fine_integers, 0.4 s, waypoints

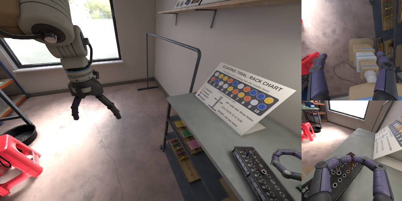R 301 -448 941, 79 52 -33, 59 -80 13, 0, tips 0 -8 130, 0 8 131. L 400 177 1058, 0 0 -100, 0 -100 0, 126, tips 0 75 146, 0 -74 147. Base. Head -2 36. Camera 111 -5 1335, 81 -2 -59, -3 -100 0
30119,-44792,94103,-22207,-8382,-16366,0,0,-840,12983,0,802,13064,39954,17687,105831,-31400,-3,28,12610,0,7455,14602,0,-7401,14657,0,0,0,-320,6309

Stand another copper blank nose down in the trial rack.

30964,-44137,93099,-21854,-6573,-16232,13,0,-435,12712,0,66,12639,39976,17691,105807,-31396,-4,14,12610,0,7455,14602,0,-7401,14657,4,3,0,-320,6309
